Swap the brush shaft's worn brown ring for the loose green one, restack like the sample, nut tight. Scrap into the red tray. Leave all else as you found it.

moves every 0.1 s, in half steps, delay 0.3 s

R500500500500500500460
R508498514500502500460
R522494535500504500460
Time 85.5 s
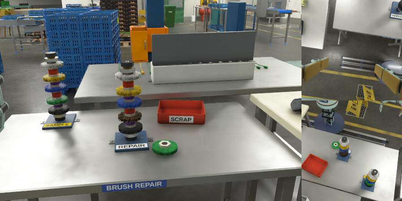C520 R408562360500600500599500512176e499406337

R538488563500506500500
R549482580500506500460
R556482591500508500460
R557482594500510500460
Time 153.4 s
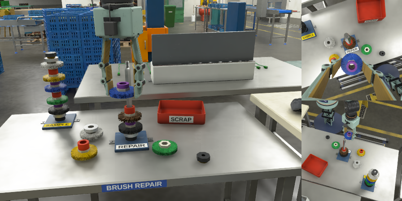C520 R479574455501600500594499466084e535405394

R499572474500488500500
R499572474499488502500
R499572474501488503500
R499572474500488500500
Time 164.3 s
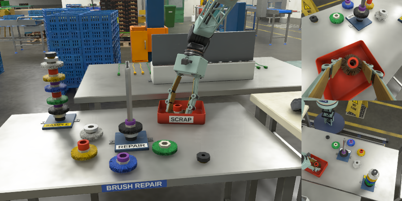C520 R530622533472590466423500564084e577486463

hold
hold
hold
R500486500
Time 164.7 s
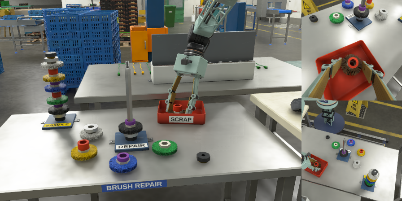C520 R530622533472590466423500564084e577486463

R500464500
R499452502
R500462504
R500482504
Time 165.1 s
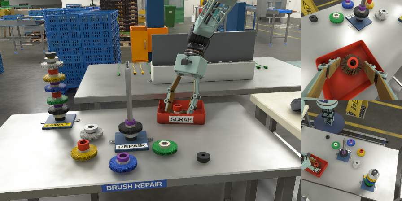C520 R530622533472590466423500564098e577485463

R498492503
R499498502
hold
hold
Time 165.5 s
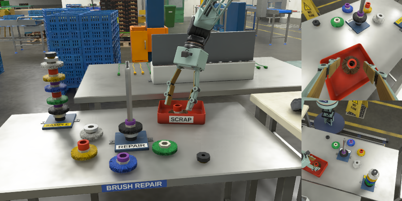C520 R530614534472590467423500564098e577480462

R500500500500500500460
R500500500500500500460
R500500500500500500460
R500500500500500500460
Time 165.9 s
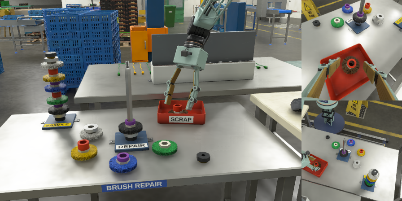C520 R530614534472590466423500564098e577480462

R500500500500500500460
R500500500500500500460
R500500500500500500460
R500500500500500500490
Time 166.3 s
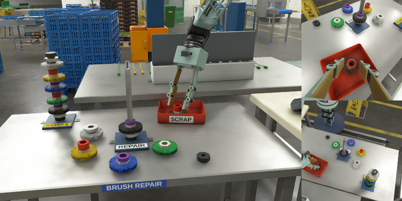C520 R530614534472590466423500564057e577480462

R498488495500500500490
R496468486500504500490
R493452468500510500500
R487452442500518500500
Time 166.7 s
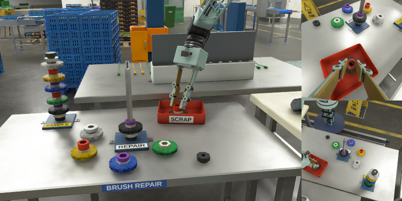C520 R530614534472590466423500564035e577480462

R481460420500524500500
R479470408498528499500
R476482399497528498500
R476496397497528498500
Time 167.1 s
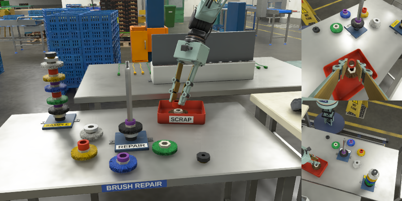C520 R528606527469590469429499570035e577465457

R476502397497528498500
R476506397496528500500
R474506396496526500500
R473506397497526501500
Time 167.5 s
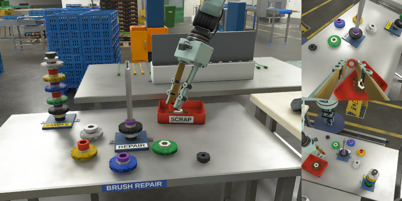C520 R523602506463590478446498584035e576441446

R475504398497528501500
R476506399496528500500
R479506408496524500500
R483504428496518500500
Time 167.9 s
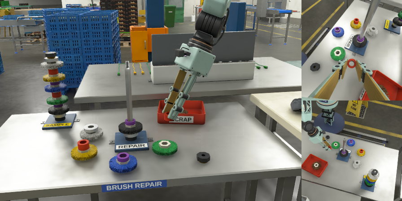C520 R518604484458590486465498594035e572427436

R488502452496512500500
R494502478
hold
hold
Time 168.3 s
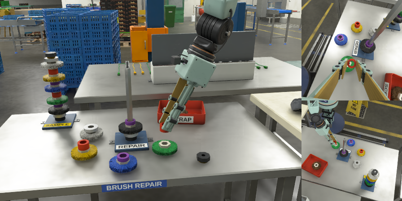C520 R514605465457590494485499599035e566419428

hold
R501522498
R502546497500498500500
R500552500
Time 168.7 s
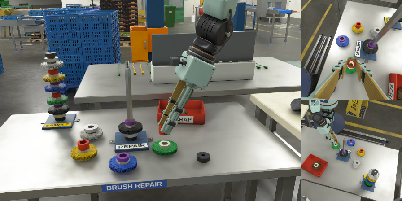C520 R513605462456590494486500599035e566419427

R502540501
R502520501503500499500
hold
hold
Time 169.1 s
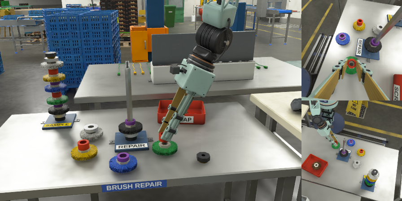C520 R513613461456590492485501599035e564425431

hold
R498500499500500500540
R500500500500500500540
R500500500500500500540
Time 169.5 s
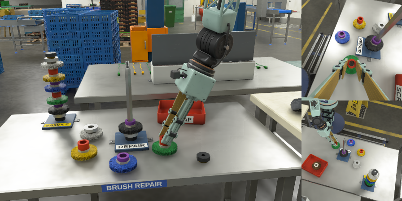C520 R513615462457590494485500599034e564427433

R500500500500500500540
R500500500500500500540
R500500500500500500540
R500500500500500500530
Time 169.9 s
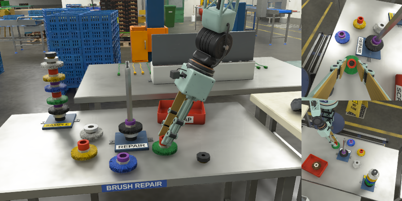C520 R513615461457590493485500599053e563427432

hold
hold
hold
R500504500
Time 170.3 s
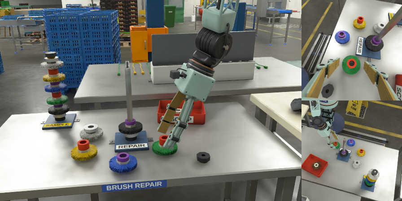C520 R513615461457590493485500599111e563427432

R500518500
R497532501
R496538500
R497534498
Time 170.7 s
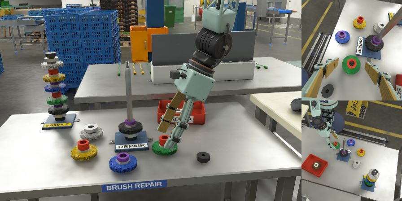C520 R513616461457590493485500599112e563427433

R500520500
hold
hold
hold
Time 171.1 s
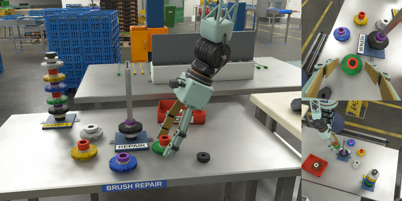C520 R512623461457590493485500599112e561433436

R498500499500500500460
R500500500500500500460
R500500500500500500460
R500500500500500500460
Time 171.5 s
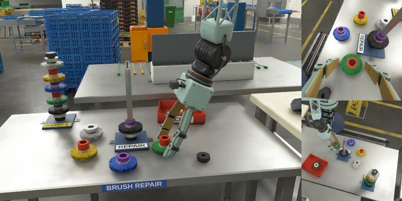C520 R513623461457590493485500599112e561434436

R500500500500500500460
R500500500500500500460
R500496500500500500490
R499474502500502500490
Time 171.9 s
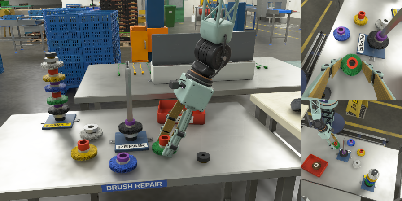C520 R512623461457590493485500599084e561434436

R497448501500502500490
R494420503500504500500
R490408506500506500500
R486402508498506499500
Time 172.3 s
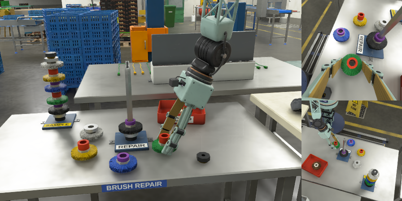C520 R512620462457590494486500599084e562432435

R483402509498508499500
R483402509497508501500
R483400509499508502500
R482402511499508502500
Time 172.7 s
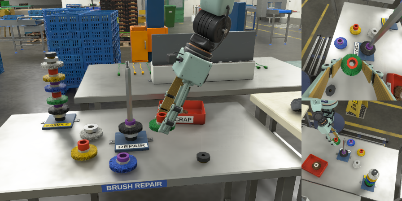C520 R510600463457590496491500600084e564417425

R483404509499508502500
R485404510500508500500
R484402512500508500500
R480402512499510502500
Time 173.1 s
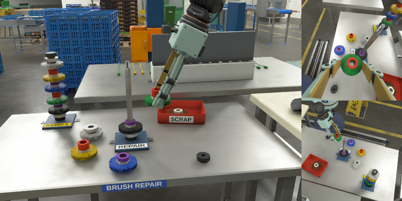C520 R506578465456590499497500600084e567403412

R475406516499510502500
R462414522499510502500
R450426532500510500500
R433448542502512501500
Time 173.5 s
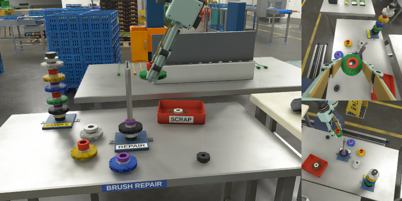C520 R503557467457590502505500600084e571391399

R423470546501512503500
R430492543501510503500
R448500531503506504500
R472502517
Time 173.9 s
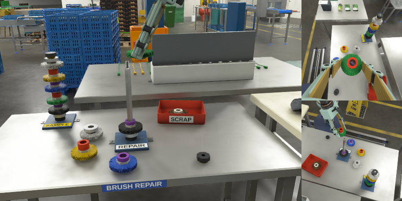C520 R491543475458591505513500599084e569387392

hold
hold
hold
R500522500
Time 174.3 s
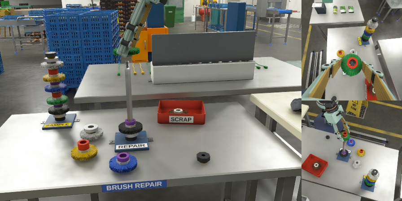C520 R482543480458590507516500599084e563391395

R500542500
R499554502
R500554500
R500554500
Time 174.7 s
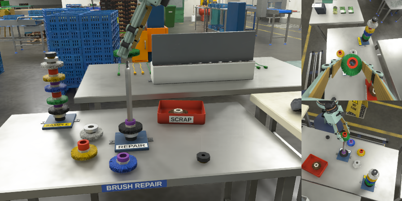C520 R482546480457590507516500599084e563392396

R500556500
R500564500
R500570500
R500580500
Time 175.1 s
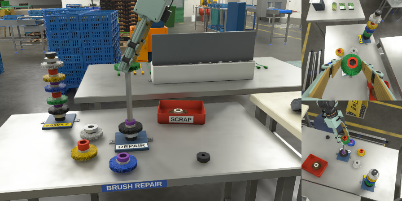C520 R482557480457590507516500599084e560397401

R499586502
R499592502
R500592500
R500590500
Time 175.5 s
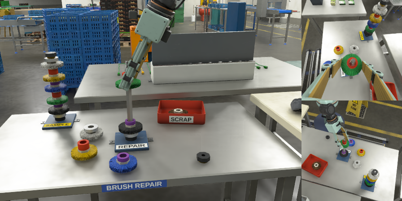C520 R482573480457590507517500599084e556404408

R499586502
R500568500
R500548500
R500522500
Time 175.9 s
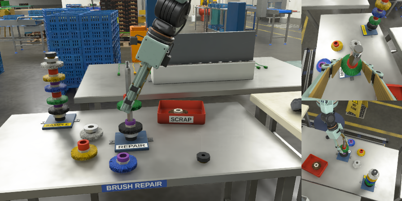C520 R482593480457590506516501599084e551416418

R500508500
hold
hold
R498502499500500500528
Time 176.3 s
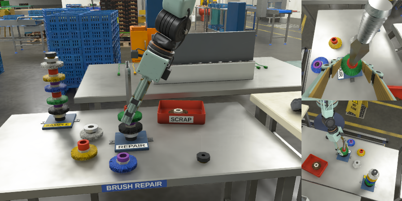C520 R482602480457590507517500599084e548424422

hold
hold
R500498500
hold
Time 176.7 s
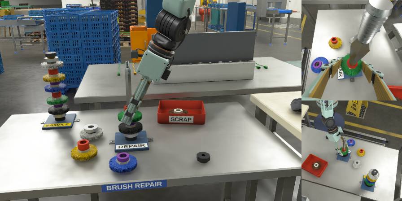C520 R482602480457590508516500599091e548424422

hold
R503496499498506499500
R509490500497514496500
R514480499499522493500
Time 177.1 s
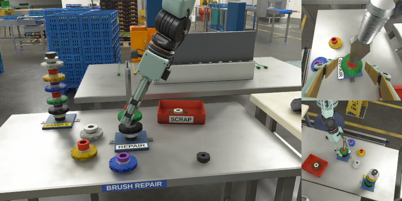C520 R482602480457590508516500599112e548424422

R520476497499530490500
R522476494497532489500
R519480495496528491500
R515486494496524491500
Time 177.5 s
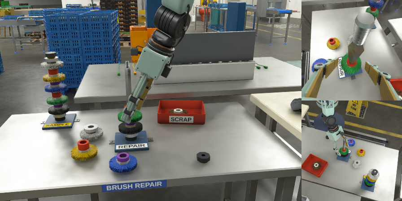C520 R484599480461591512529500596112e548421420

R509488492498524492500
R507492488498522492500
R508496486495522493500
R508498486495522493500
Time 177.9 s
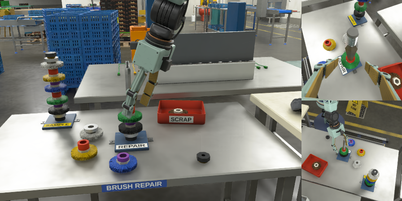C520 R488595479469594516548501588112e547415414

R504498484497522494500
R501500482497522494500
R502504480495524493500
R499506477495524493500
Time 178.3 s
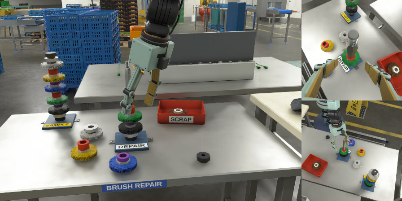C520 R489594476476595518562501579112e544413410

R495508472494526494500
R492512466492528493500
R489518459491532492500
R484524452491536492500
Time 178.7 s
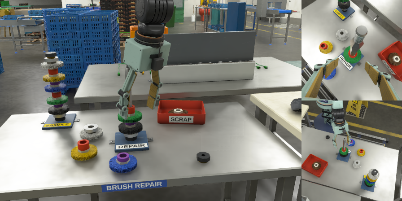C520 R489594472483597519574500567112e540412407

R483528449490536494500
R482528446490536494500
R482530446489536496500
R480530445489536496500
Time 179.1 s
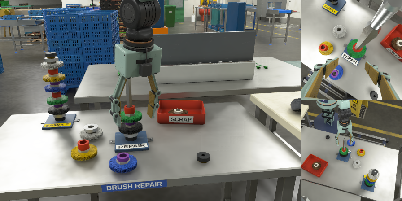C520 R486599462492598515588500547112e534414403

R480528445489534499500
R480528445488534500500
R481528448488536500500
R483526453488532500500
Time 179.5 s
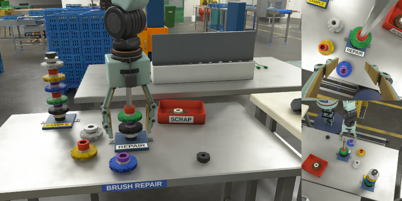C520 R482605451499600509598499521112e525418400

R487518463490524501500
R492512477493514501500
R495506488
R497502496497502501500
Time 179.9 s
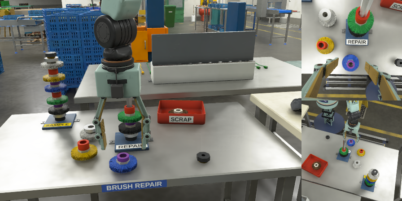C520 R478610440500600503600500496112e519422399

hold
hold
R502516501
R500532500
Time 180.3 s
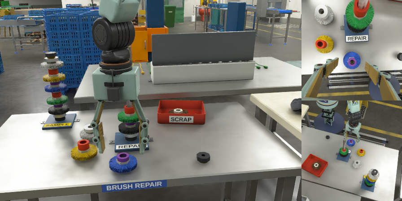C520 R477612438500600500600500491112e518423398

R500546500
R500546500
R500542500
R500532500
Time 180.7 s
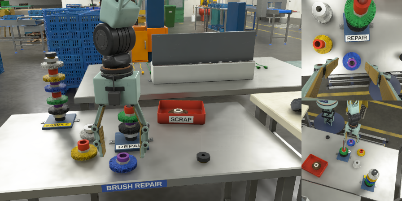C520 R477616438500600500600500491112e517426400

R501518498
R500506500
hold
hold
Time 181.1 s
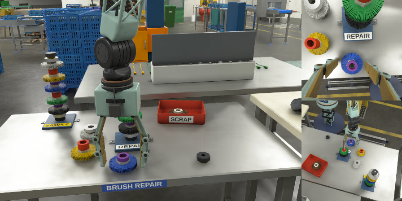C520 R477624438500600500600500492112e513433403

R500500500500500500460
R500500500500500500460
R500500500500500500460
R500500500500500500460
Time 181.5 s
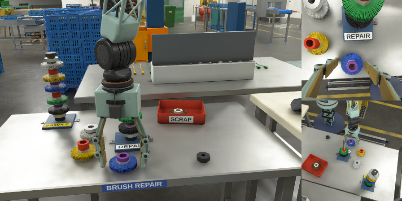C520 R477624438500600500600500492112e513433403

R500500500500500500460
R500500500500500500490
R500496500500500500490
R500476500500502500490
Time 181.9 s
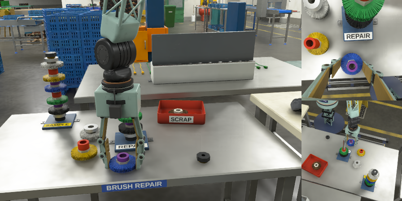C520 R477624438500600500600500492084e513433403

R500452504
R500428512500506500500
R501416519500510500500
R503410523498514499500
R503410527498516499500
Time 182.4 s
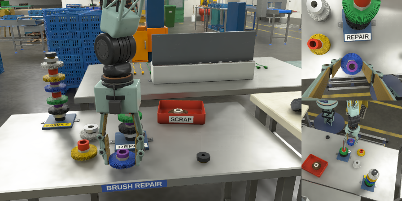C520 R477619438500600500600500491084e515429402

R503412531498516499500
R502410529498516499500
R502410529500514500500
R502412529501514498500
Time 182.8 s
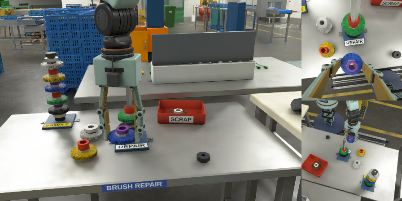C520 R478601443499600500598501481083e523417397

R502412529501516498500
R502414529499516497500
R502412529498516499500
R502412529500516500500
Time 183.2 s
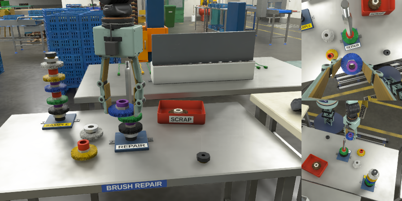C520 R478581449499600500595501470083e532407393

R502412529500516500500
R502414533500516500500
R502422545498518499500
R505432556498520499500
